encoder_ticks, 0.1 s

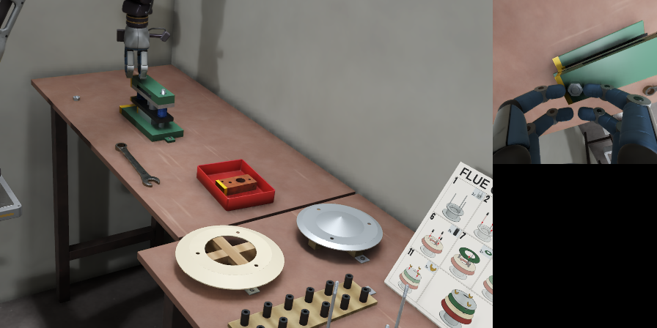R joints -20 26 97 0 57 131, 824 197 979, 0 1 -100, -36 -93 0, 23, tips 18 -20 130, 18 19 131, -18 12 128, -18 -10 128. Torso joints 359. Camera 25 -1435 1650, 54 71 -45, 83 -55 10
1815,2347,3149,2053,2697,3540,23,18,-20,130,18,19,131,-18,12,128,-18,-10,128,359

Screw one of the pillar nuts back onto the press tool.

1824,2343,3156,2051,2695,3231,31,18,-22,130,18,25,130,-18,20,129,-18,-20,129,359
